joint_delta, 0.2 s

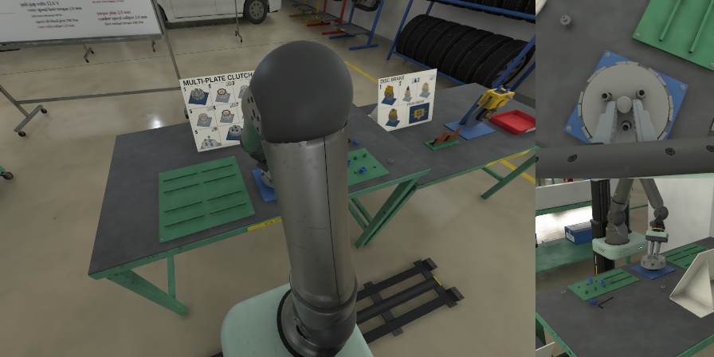R joints -17 16 -18 124 -43 32 97, 496 -88 80, 26 -44 -86, -87 -50 -1, 19. Torso joints 469. Base. Camera 6 124 626, 62 -22 -75, -34 -94 0

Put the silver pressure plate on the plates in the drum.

R498505498502495494508481
